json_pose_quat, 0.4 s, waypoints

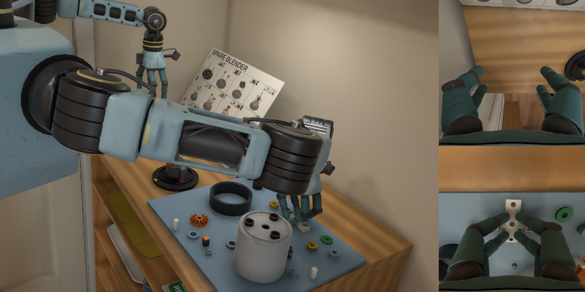R 546 -345 27, 0 0 -100, -27 -96 0, 7, tips 19 -10 130, 19 13 130, -19 11 130, -19 -12 129. L 584 233 160, 0 0 -100, -31 -95 0, 91, tips 18 53 131, 19 -54 131, -19 -53 131, -19 53 131. Base. Camera -208 -672 577, 71 55 -44, 65 -75 10
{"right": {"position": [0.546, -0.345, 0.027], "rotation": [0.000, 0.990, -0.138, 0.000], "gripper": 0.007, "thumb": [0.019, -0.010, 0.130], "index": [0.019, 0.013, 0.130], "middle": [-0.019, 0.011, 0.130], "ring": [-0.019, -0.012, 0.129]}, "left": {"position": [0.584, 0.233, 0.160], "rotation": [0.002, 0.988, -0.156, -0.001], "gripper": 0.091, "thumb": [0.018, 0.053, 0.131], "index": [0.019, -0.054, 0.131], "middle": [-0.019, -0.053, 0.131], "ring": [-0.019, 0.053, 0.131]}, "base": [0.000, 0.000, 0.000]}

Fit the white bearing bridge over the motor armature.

{"right": {"position": [0.545, -0.339, 0.044], "rotation": [-0.001, 0.991, -0.133, -0.002], "gripper": 0.000, "thumb": [0.019, -0.003, 0.127], "index": [0.019, 0.002, 0.125], "middle": [-0.019, 0.000, 0.125], "ring": [-0.019, -0.001, 0.125]}, "left": {"position": [0.584, 0.234, 0.160], "rotation": [0.001, 0.987, -0.159, 0.000], "middle": [-0.019, -0.053, 0.132], "ring": [-0.019, 0.053, 0.132]}, "base": [0.000, 0.000, 0.001]}
